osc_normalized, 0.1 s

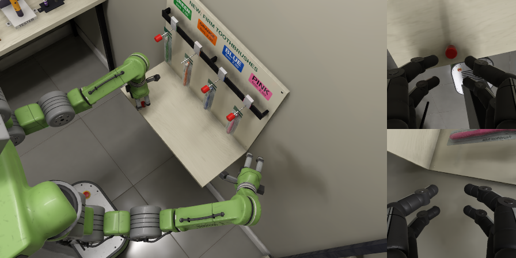R 634 -388 261, 67 38 -64, 56 32 77, 36, tips 18 -26 147, 18 26 146, -18 26 147, -18 -26 147. L 542 122 65, 0 0 -100, -26 -97 0, 37, tips 18 26 147, 18 -27 146, -18 -26 147, -18 26 147. Base. Camera 176 -468 1389, 32 24 -92, 76 -64 10

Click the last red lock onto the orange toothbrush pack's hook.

[0.000, 0.000, 0.000, 0.000, 0.000, 0.000, 0.43, 0.000, 0.000, 0.000, 0.000, 0.000, 0.000, 0.000, 0.000, 0.000, 0.000, 0.000, 0.000, -0.013, 0.004, -0.073, -0.009, -0.004, -0.013, 0.41, 0.000, 0.000, 0.000, 0.000, 0.000, 0.000, 0.000, 0.000, 0.000, 0.000, 0.000, 0.000, 0.000, 0.000, 0.000]
